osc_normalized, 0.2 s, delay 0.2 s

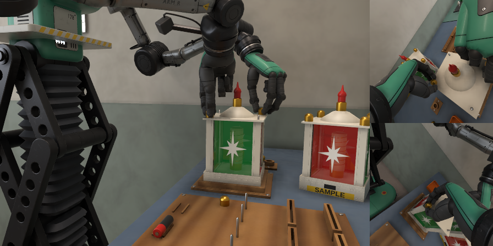R 372 26 974, 2 6 -100, -32 95 5, 15, tips 16 31 124, 23 62 125, 7 62 125, -10 41 58, -22 39 53. L 475 131 974, -5 0 -100, -84 54 4, 15, tips 15 -32 124, 24 -61 125, 7 -63 125, -9 -40 58, -22 -41 53. Base. Camera 523 -604 1028, -31 94 -13, 95 31 0

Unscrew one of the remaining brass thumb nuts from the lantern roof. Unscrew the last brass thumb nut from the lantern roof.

[-0.003, 0.003, 0.001, -0.004, 0.009, -0.676, 0.62, 0.000, 0.000, 0.000, 0.000, 0.010, 0.001, 0.000, 0.000, 0.000, 0.001, -0.001, 0.015, 0.004, 0.000, 0.012, 0.002, -0.002, -0.001, 0.013, 0.006, -0.671, 0.62, 0.000, 0.000, 0.000, 0.000, -0.011, 0.000, 0.000, 0.000, 0.000, -0.006, 0.000, 0.019, 0.005, 0.006, 0.012, 0.000, 0.000, 0.000]
